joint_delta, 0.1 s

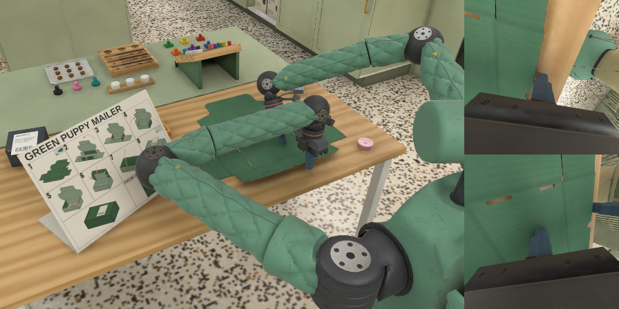R joints 112 20 -122 89 -40 87 -39, 727 -21 16, -55 -1 -84, -84 -2 55, 0. L joints 89 29 -85 123 95 -94 5, 564 -24 24, -7 0 -100, -100 -2 7, 0. Torso joints 449. Base. Camera -271 667 910, 70 -34 -62, -44 -90 0

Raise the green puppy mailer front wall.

R498500498504498494501501 L517501500491506499491500 T498 B500500500
